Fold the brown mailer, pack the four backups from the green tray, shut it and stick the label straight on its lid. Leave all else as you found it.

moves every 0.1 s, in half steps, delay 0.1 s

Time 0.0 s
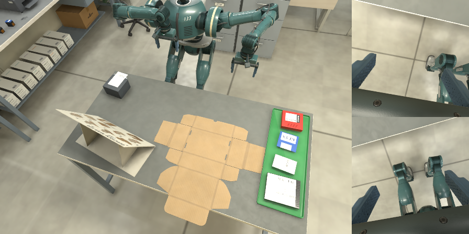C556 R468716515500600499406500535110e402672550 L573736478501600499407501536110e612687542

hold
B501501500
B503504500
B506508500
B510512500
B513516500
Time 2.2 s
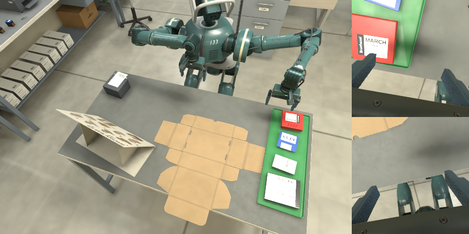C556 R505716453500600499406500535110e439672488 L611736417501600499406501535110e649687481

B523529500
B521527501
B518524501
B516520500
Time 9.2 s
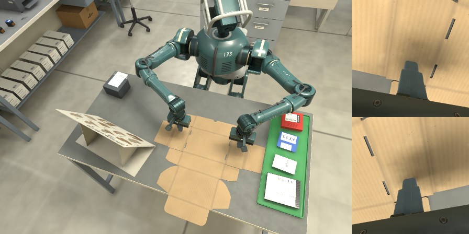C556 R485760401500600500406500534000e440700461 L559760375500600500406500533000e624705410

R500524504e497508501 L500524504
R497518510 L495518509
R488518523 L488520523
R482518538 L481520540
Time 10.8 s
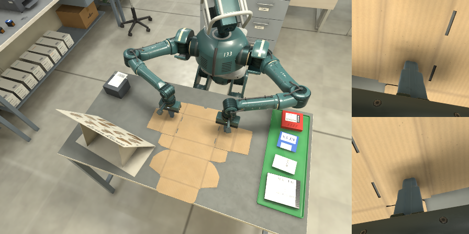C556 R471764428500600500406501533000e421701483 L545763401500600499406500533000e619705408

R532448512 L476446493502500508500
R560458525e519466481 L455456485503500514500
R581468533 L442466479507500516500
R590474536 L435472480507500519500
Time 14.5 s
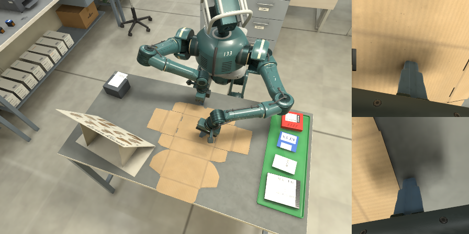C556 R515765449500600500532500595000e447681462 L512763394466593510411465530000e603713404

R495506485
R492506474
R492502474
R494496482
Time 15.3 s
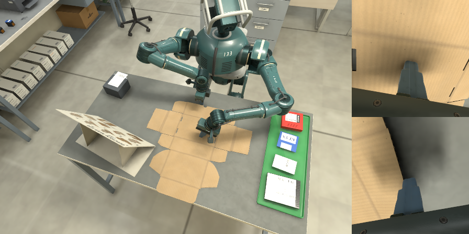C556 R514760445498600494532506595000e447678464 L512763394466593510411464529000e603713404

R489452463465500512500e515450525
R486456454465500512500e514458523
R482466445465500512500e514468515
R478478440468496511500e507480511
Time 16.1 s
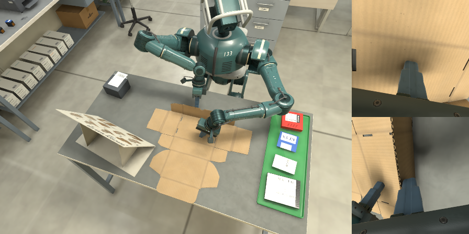C556 R506749429493591459508541591000e446668472 L511763394465593510411464529000e603713404

R455526463499450509500
R458532465497456510500
R461540467497462510500e469528512
R465538472498464511500e478522510
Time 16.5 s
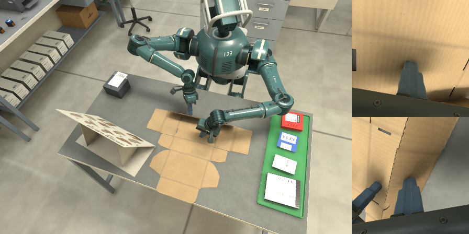C556 R497755422503590457473542587000e434676477 L511763394466593510411464529000e603713404

R477510503502460520500e492496514
R483484532505458531500e506470518
R493470550506456532500
R496468556510452530500
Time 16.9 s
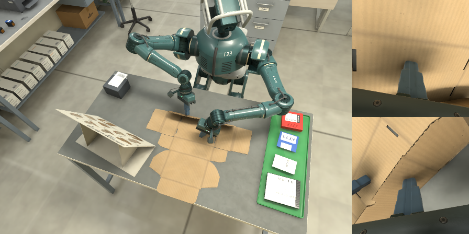C556 R494754425501591459441534573000e432675480 L511763394466593510411464529000e603713404

R489488561517448518500
R480508565525446506500
R474516566529448499500
R474516559527454498500
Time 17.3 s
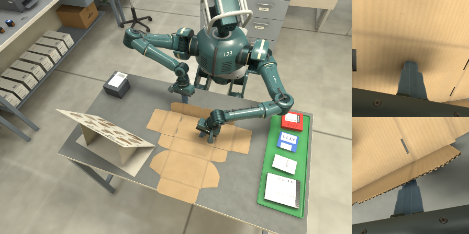C556 R491752439505596473414518547000e428674489 L511763394466593510411464529000e603713404

R459520529519470500500e471528536
R445520497509486501500e476524532
R449504469502496497500e480522525
R460486450499498490500e490516513
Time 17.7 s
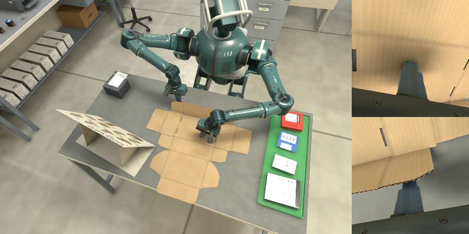C556 R482756444511598485406515532000e420681497 L511763394466593510411464529000e603713404

R482480438497500486500
R505480430494500482500
R529482433493500481500
R547484442493500481500
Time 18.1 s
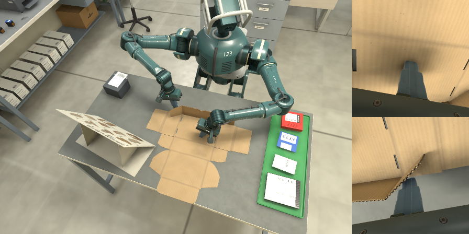C556 R479752430522596482409526531000e419685497 L511763394466593510411464529000e603713404

R557492460493500481500
R557494476494502482500
R526470492498502492500e507488497
R488446497501500503500e502476515
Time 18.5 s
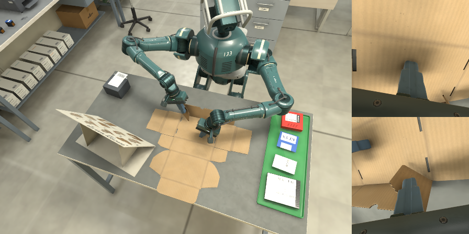C556 R491749423533592479413538530000e422686489 L511763394466593510411464529000e603713404

R457444486504498509500e504478512
R440462471509498512500
R431498451513500517500
R424532436514500520500
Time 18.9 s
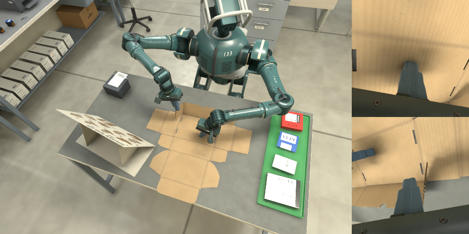C556 R480738419526595482410530530000e423681491 L511763394466593510411464529000e603713404

R421548429515498521500
R420548431515498521500e534512439
R422546432514500520500e539512439
R427544435512500519500
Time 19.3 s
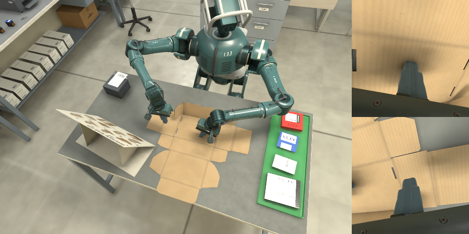C556 R463747404511599493406512532000e429684479 L511763394466593510411464529000e603713404

R442536449510498515500
R461526465507498511500
R479514480
R492508493
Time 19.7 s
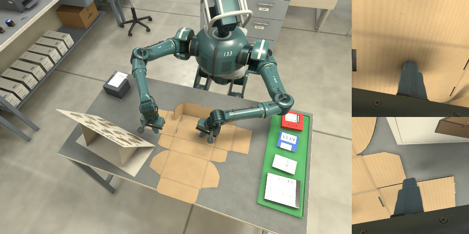C556 R452754395501600500405501531000e436689468 L511763394466593510411464529000e603713404

R498504496499500502500
hold
R499506497
R494528494
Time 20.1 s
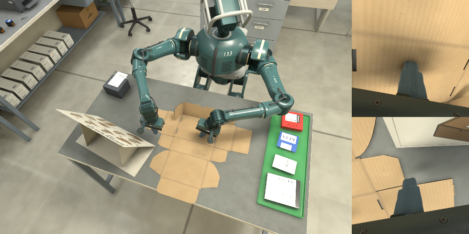C556 R452754394500600500405500531000e437689467 L511763394466593510411464529000e603713404

R492550490
R494556491
R500550493
R512530491
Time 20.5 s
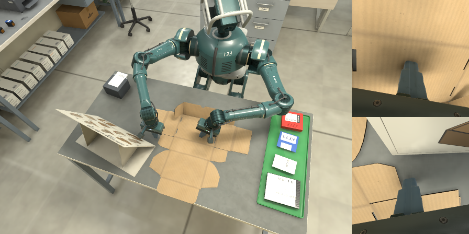C556 R451763393500600500405500531000e437693465 L511763394466593510411464529000e603713404

R522510490
R519502493
R510496495
R510484495498498492500
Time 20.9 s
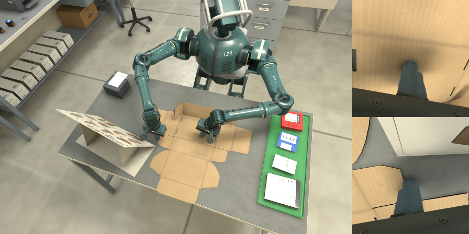C556 R453765392499600500405499532000e438695464 L511763394466593510411464529000e603713404

R512470496495498485500
R519462493491498476500
R524460491490500466500
R531462488489500463500
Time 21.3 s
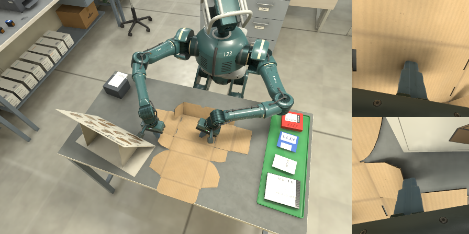C556 R455758392511599496406512531000e435694466 L511763394466593510411464529000e603713404

R539468486489498463500e485508514
R548476482488500465500e490510505
R554488481490500470500e493514503
R563510477497500486500
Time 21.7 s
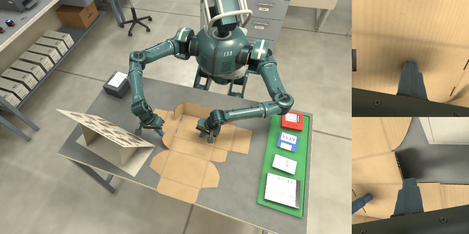C556 R463750389536592487412539529000e432695470 L511763394466593509411464529000e603713404

R569532474503500502500
R567540475503500507500
R545532483
R504500498
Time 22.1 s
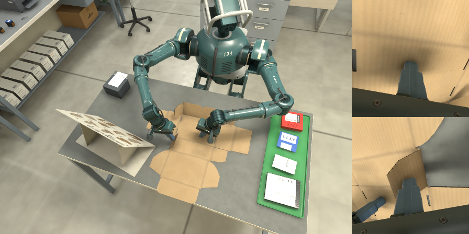C556 R477755384537592488412539529000e437697464 L511763394465593510411464529000e603713404

R464460509
R445442521500500500500
R440450534502498504500
R434476556506498513500e465470551
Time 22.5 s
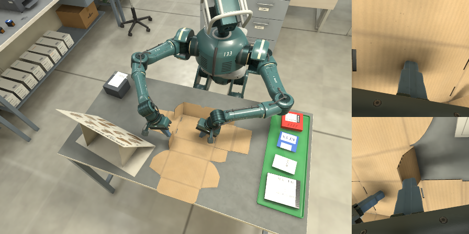C556 R469747388536592488412538529000e434695467 L511763394466593510411464529000e603713404

R427500578508500521500e458466566
R426514588508500526500
R426520591510500527500
R426522591511500525500
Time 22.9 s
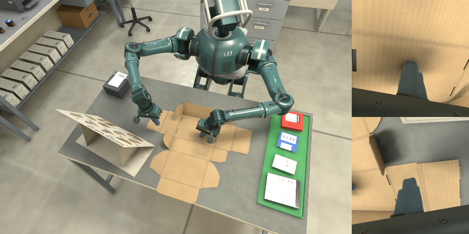C556 R453747406520598492407522530000e425689481 L511763394466593510411464529000e603713404

R428524588511500525500
R436536576509500524500e476502555
R447548561507500519500e482504545
R467554536505500510500e488512523
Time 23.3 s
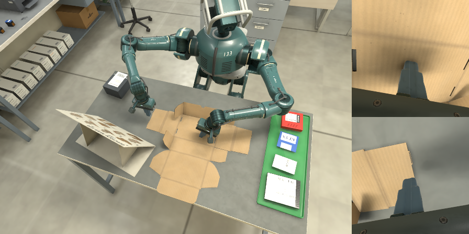C556 R439753424503600498405503531000e418688495 L511763394466593510411464529000e603713404

R487550511
R496530500
R499510497
hold
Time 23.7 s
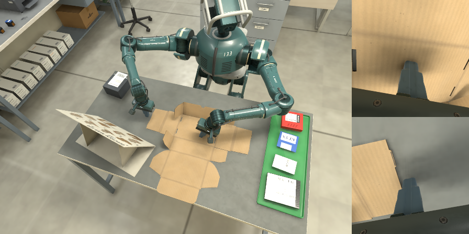C556 R436761427500600500405500531000e416691498 L511763394466593510411464529000e603713404

R499502497
hold
hold
R498504496
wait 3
R502522497
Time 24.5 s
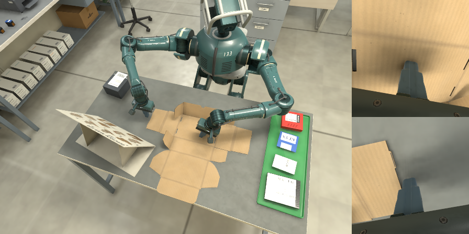C556 R436761427500600500405500531000e416691498 L511763394466593510411464529000e603713404

R505536496
R513526494
R522508490
R519504493
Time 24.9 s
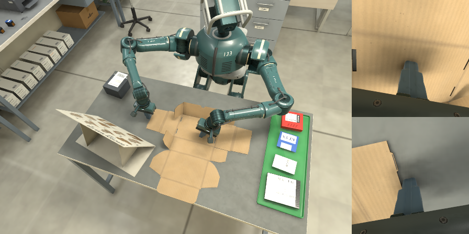C556 R438765426500600500405500531000e416693497 L511763394466593510411464529000e603713404

R508498495
R510482495498500492500
R511466493495500485500
R519456493492500474500
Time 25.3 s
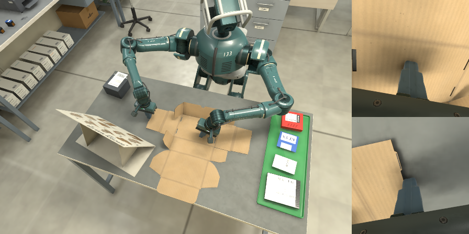C556 R439763426502600499405502531000e417692496 L511763394466594510411465529000e603713404

R525452489489500468500
R534456486488500465500
R543462484488500462500
R552470480488500465500e496506511
